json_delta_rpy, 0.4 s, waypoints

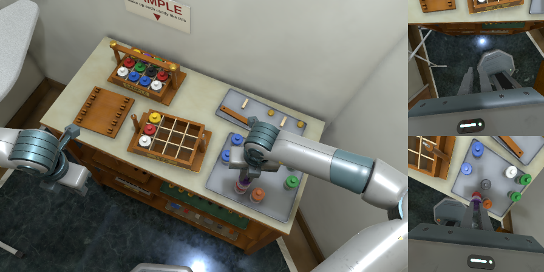R 495 -275 153, -1 -1 -100, 0 -100 1, 15. L 393 179 247, 0 0 -100, -23 -97 0, 17. Base. Camera 175 -137 1087, 43 0 -90, 7 -100 3

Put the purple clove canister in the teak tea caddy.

{"right": {"position": {"x": 80.8, "y": 139.1, "z": 3.7}, "rotation": {"roll": 0.5, "pitch": -0.4, "yaw": 0.0}, "grip": 0.00}, "left": {"position": {"x": -0.1, "y": 0.3, "z": 0.0}}, "base": {"forward": 0.0, "left": -0.1, "turn_left": 0.0}}
